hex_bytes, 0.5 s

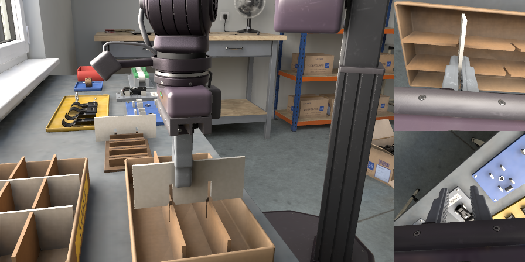R -44 66 1216, 0 100 0, -39 0 -92, 30. L -17 196 410, 0 100 0, -22 0 98, 3. Base. Camera 298, 0 31 95, 100 -1 0

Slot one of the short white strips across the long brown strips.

800800800800800800B9A8027EF84B800800800FF2800800800
